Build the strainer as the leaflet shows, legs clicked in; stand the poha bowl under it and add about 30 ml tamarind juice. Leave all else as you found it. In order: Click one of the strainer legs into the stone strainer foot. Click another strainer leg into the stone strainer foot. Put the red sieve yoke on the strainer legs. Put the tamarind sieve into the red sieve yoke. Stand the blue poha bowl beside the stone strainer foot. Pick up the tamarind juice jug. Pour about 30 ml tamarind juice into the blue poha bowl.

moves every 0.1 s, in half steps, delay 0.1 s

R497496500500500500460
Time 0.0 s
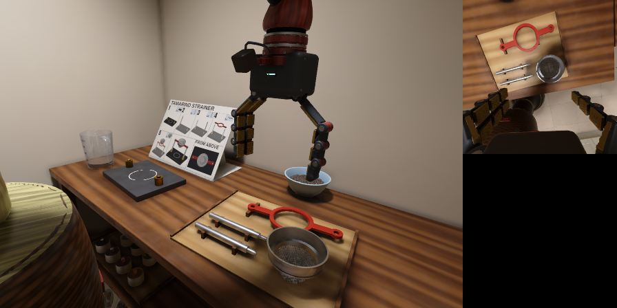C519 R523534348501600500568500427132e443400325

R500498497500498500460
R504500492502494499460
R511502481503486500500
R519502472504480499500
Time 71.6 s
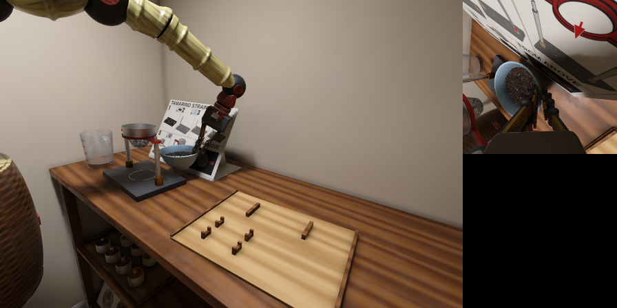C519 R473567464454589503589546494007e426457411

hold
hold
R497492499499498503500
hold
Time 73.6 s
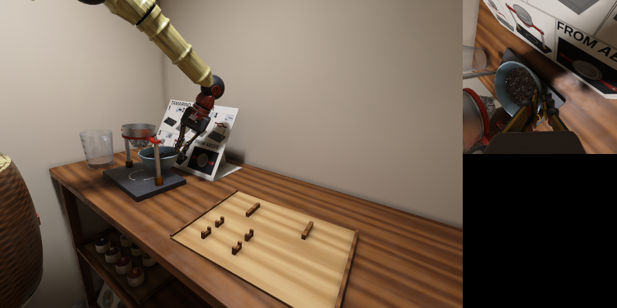C519 R454569461454589502589546496007e417446410

R454494477
R458496477
R464496479
R470500482
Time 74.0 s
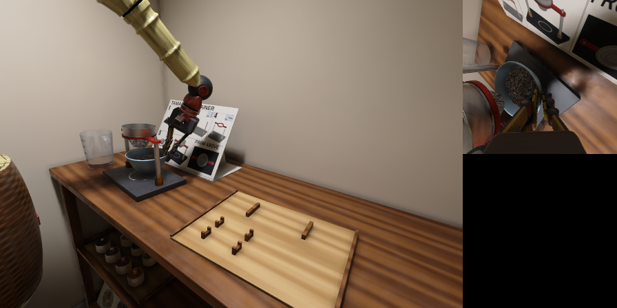C519 R444569456454589502589546496007e412440407

R480502488
R489504492
R495504496
R498504496
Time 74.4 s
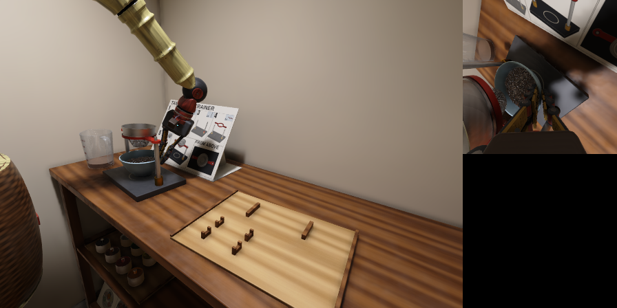C519 R441571454454589502589546496007e410439407

R499500498
R497500499
hold
hold
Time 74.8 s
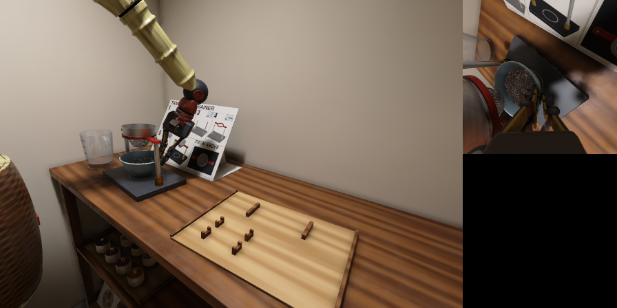C519 R441572454453588502588547496007e411440407

R499494498500500504500
hold
R497494499501500502500
R497492499
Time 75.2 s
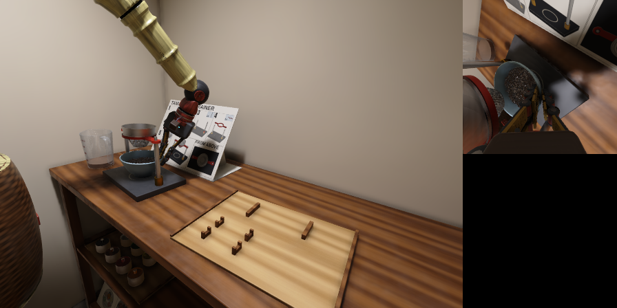C519 R441572454452588502588548496007e411440407

R497492499499500503500
R499494498500500504500
hold
hold
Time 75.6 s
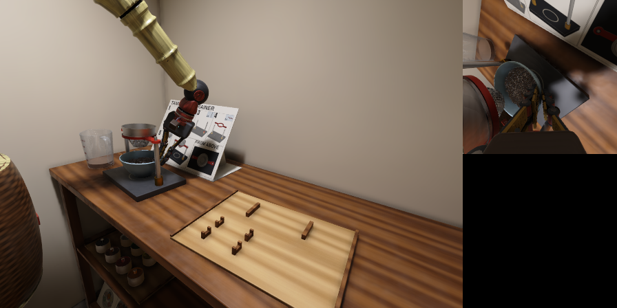C519 R441572454452588502588548496007e411440407

hold
hold
hold
hold
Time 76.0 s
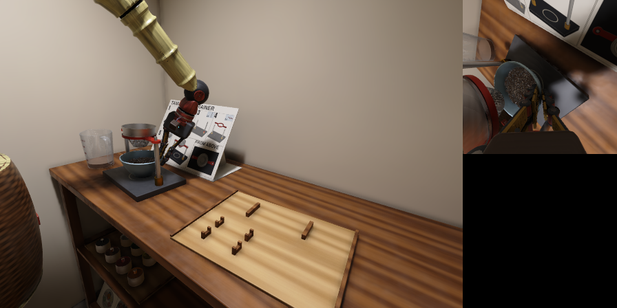C519 R441572454452588502588548496007e411440407

hold
R497496499500500500514
hold
hold
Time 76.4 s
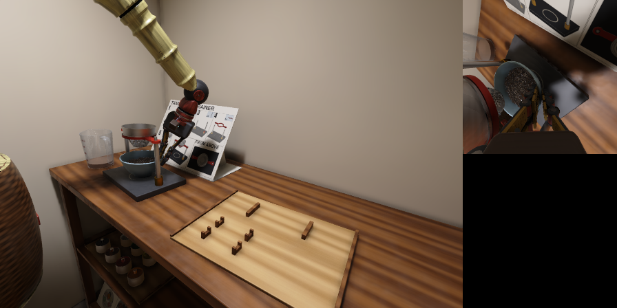C519 R441572454453588502588547496007e411440407

hold
hold
R499498498
hold
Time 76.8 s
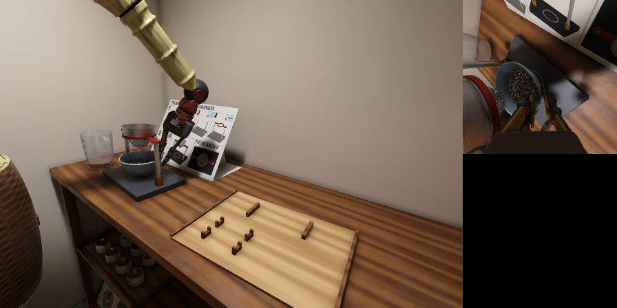C519 R441572454452588502588548496019e411440407

hold
hold
R499494498
R501492497501502497500
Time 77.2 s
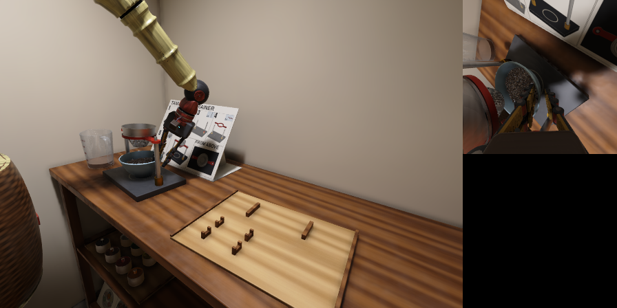C519 R441572454452588502588548496021e411440407

R506482499
R512468498
R527460499
R538458498500498500500
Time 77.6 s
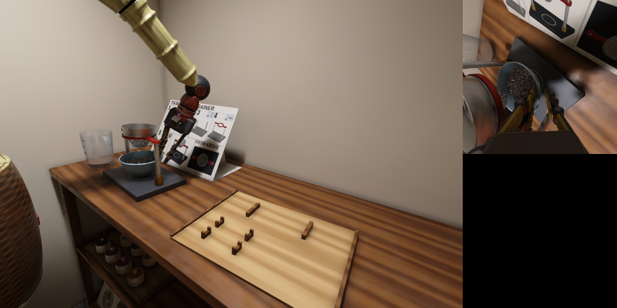C519 R444567454453588503588547496021e411439406

R548460497
R554462496
R547470495
R532478497
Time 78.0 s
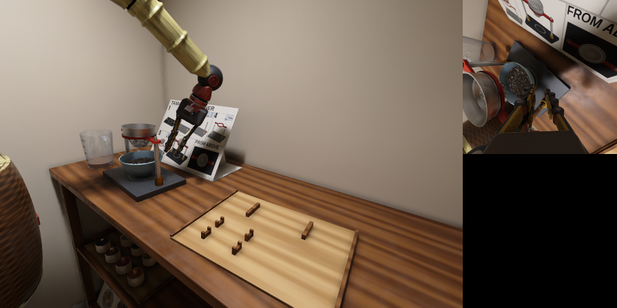C519 R455560453453588502588547496021e414439404

R512488498
R502492499
hold
hold
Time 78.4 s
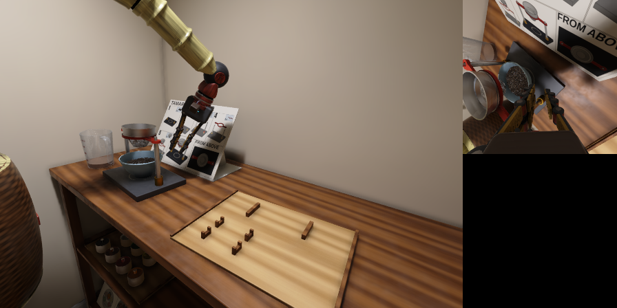C519 R458558453453588502588547496021e416440404

R496486500498504501540
R492470502496508502540
R488446504495514503540
R482426505492520502540
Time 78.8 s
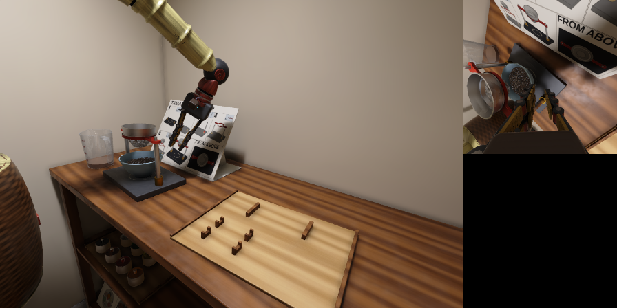C519 R457554454452588503587548492022e415438404

R475408504488524504540
R472396506488528507540
R471392509488530507540
R469392510488530507540
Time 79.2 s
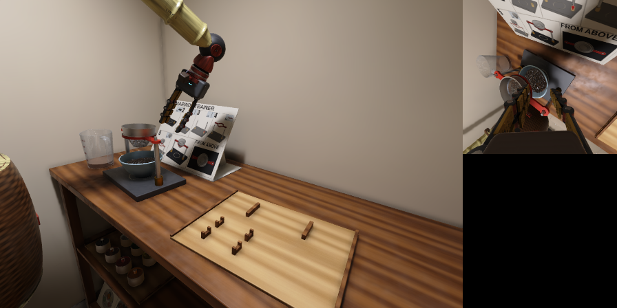C519 R453534455450587505582549472052e409428400

R467394511488530507540
R464394510488530507540
R460396510488528507540
R459394513488528507540
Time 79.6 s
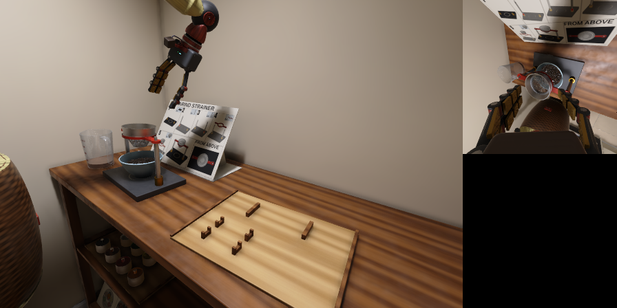C519 R446512457449586509572548450088e400418396

R455398513489530508539
R450400513489530508500
R447404515488530507500
R443406517488528507500
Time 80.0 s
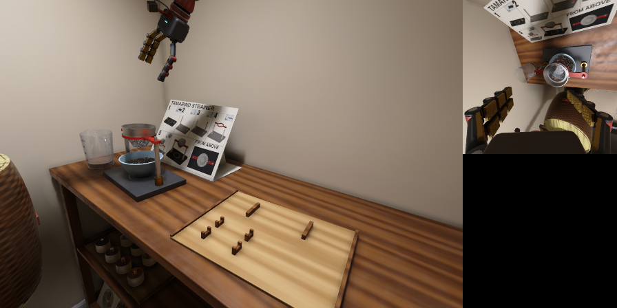C519 R436491460448584513556546431123e390409391

R437412518488528507500
R429418520488530507500
R420430520488530507500
R414444521490528507500
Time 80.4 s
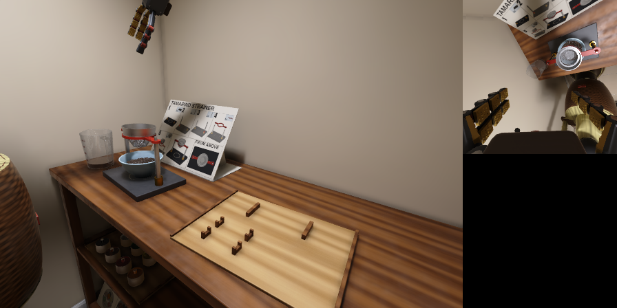C519 R422473464448584517537540416131e379402387

R411468525490528507500
R408492526488530507500
R411524525488530507500
R417546523490528507500
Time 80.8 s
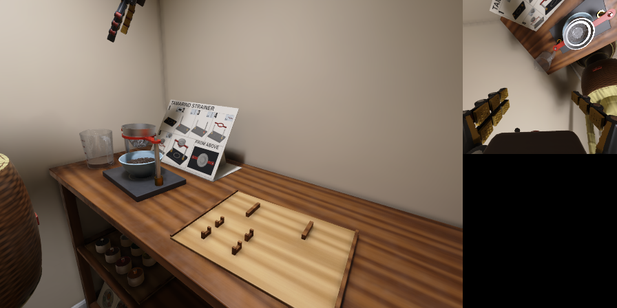C519 R402469470449583521516533407131e367397381

R431568519490528507500
R442582515489530506500
R454594511489530506500
R462598509489530506500
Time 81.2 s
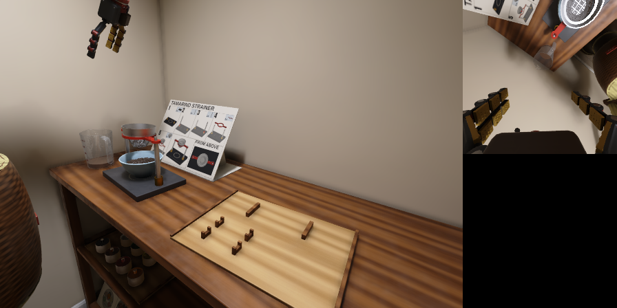C519 R388484475450583525493525403131e361396379

R468602508489530506500
R473604505488530504500
R477606503488530504500
R481606503490530503500
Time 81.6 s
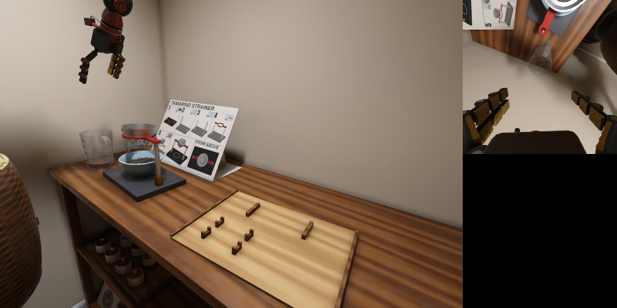C519 R381506477452583528471515406131e361399382

R485606501490530503500
R489606501488530504500
R491606500488530504500
R492602502490526503500
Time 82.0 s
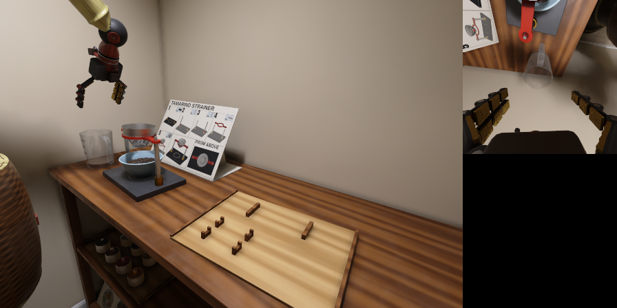C519 R378529479456584531450505413131e364403389

R491588500494522501500
R491568500496516500500
R493542499498508501500
R496522500500504500500
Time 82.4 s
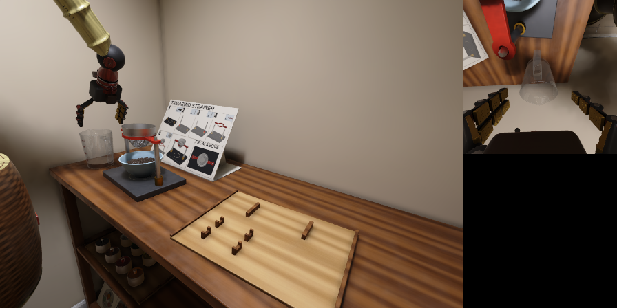C519 R376546480458585532439500421131e368409397

R499508498
hold
hold
hold
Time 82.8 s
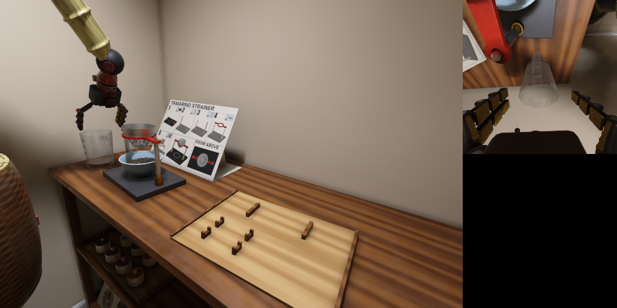C519 R375549480459585533438500422131e368411399

hold
hold
R503498496
hold
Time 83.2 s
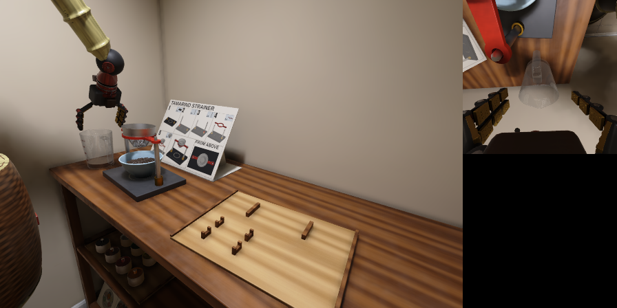C519 R375549480459585533438500422131e368411399

hold
hold
R496504502
R492516506500498500500
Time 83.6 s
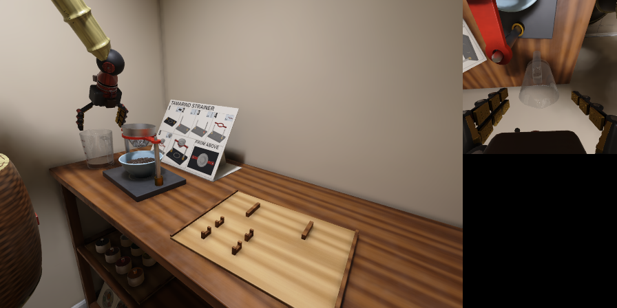C519 R376549480459585533438500422131e369411399

R483532516
R476544524500498500500
R472552524
R471554522
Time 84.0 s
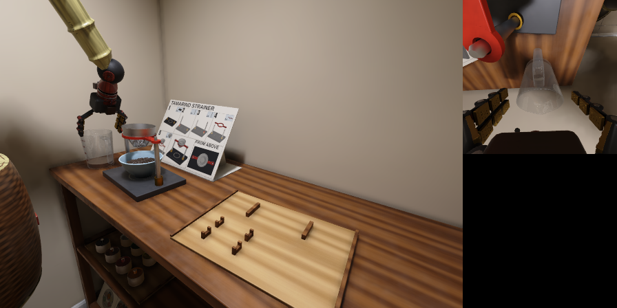C519 R371557485458585531439499421131e370415405

R472552519503500501500
R474548516
R479540511
R482530509
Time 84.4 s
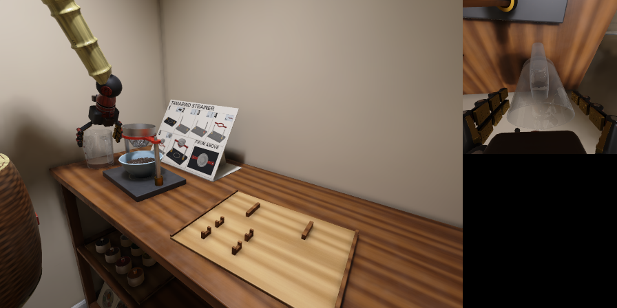C519 R365569490457585531440499420131e370422414

R489518506
R494510501
hold
hold
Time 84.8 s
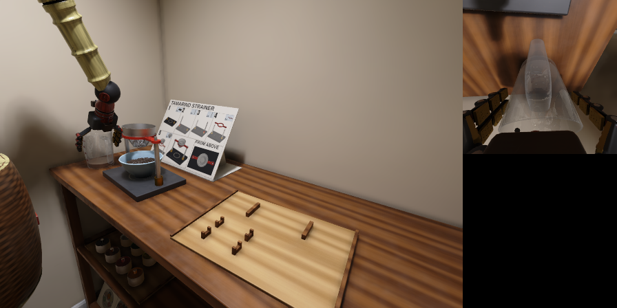C519 R363573491458585532439500421131e370426417

hold
hold
R499496498500500500460
R499496498500500500460
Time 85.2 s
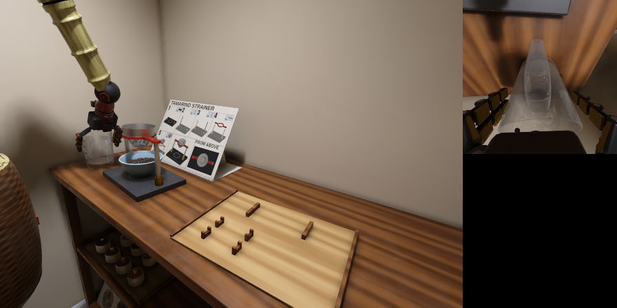C519 R363573491458585532439500421131e370426417

R501496497500500500460
hold
hold
R501498497500500500460
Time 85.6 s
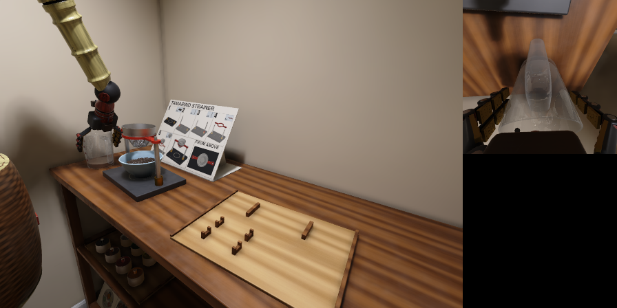C519 R363573491458585532439500421124e370426417

R499498498500500500460
R499498498500500500460
R499498498500500500490
R501498497500500500490
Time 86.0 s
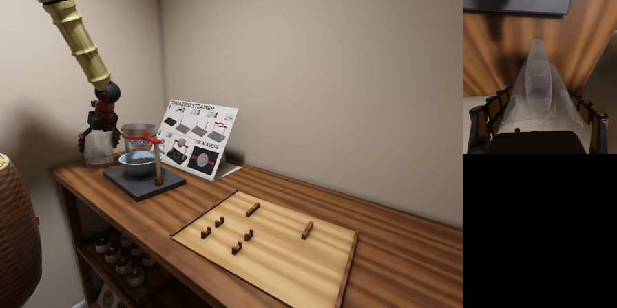C519 R363573491458585532439499421113e370426418

R501496497502500499490
R501492497
R501484497
R501468497500502500500
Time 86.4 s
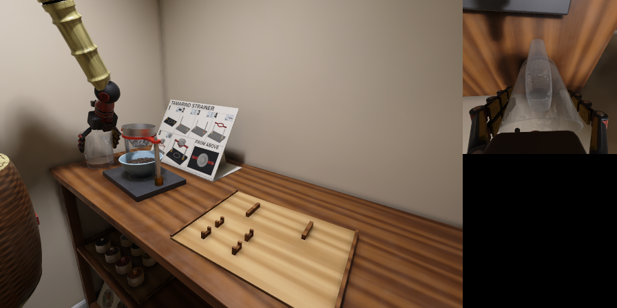C519 R363573491458585532439500421113e370426417

R503454496
R505438493500504500500
R509428491500504500500
R512418489500506500500
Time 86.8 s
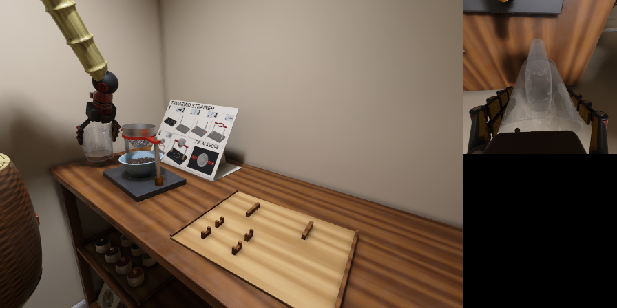C519 R364563491459585533437500422113e368420412

R516412487500506500500
R521410484500508500500
R525412480497508499500
R532414474494506497500
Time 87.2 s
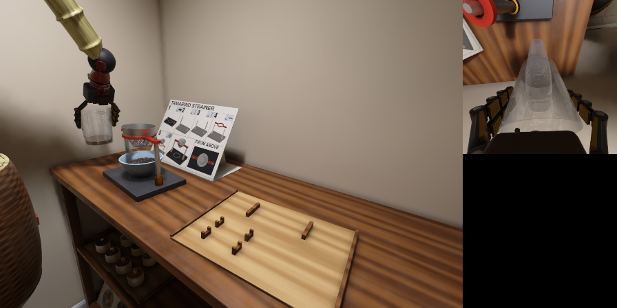C519 R368545488461585536433500426113e364410401

R535418472491506491500
R541424467487508489500
R546428462485508485500
R553432458482506483500
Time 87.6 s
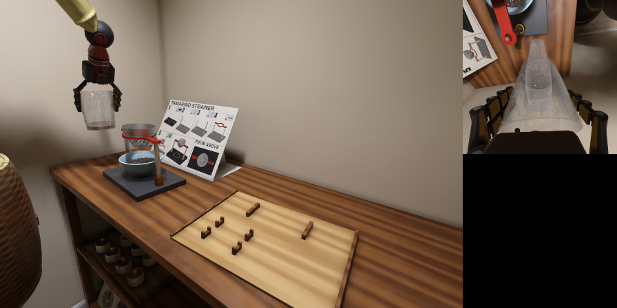C519 R375529481469590531428499430113e360401389

R557436454478506480500
R561446452475508479500
R564452450475508479500
R567458446475508479500
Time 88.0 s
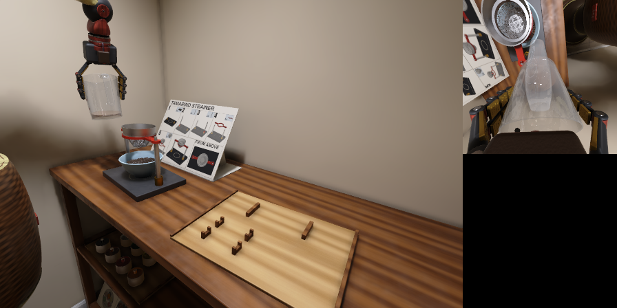C519 R387517472483597518424499435113e356396381

R569464443474506477500
R570474440473506478500
R573480441474508480500
R573490441474508480500
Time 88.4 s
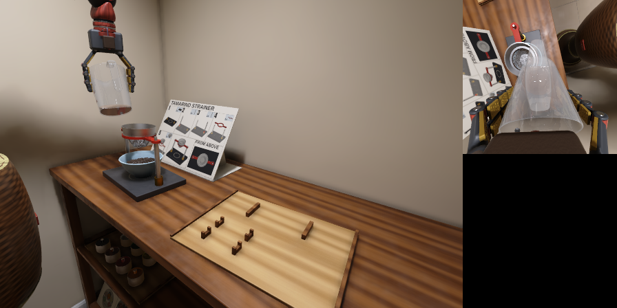C519 R402511460499600500420499439113e356395379

R573500441474508480500
R570510440474508480500
R568518441474506480500
R568528444472506481500
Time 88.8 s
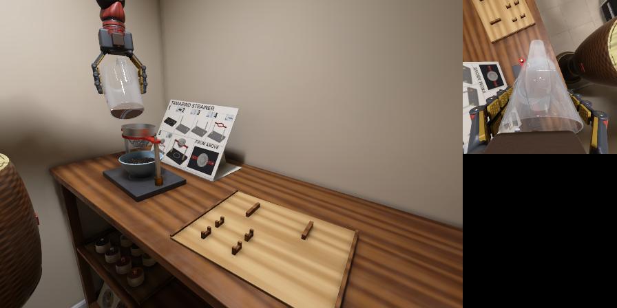C519 R417512448511598482417499445113e359396382

R562536447473508483500
R554542453474508485500
R548542459476506485500
R539538466480504488500
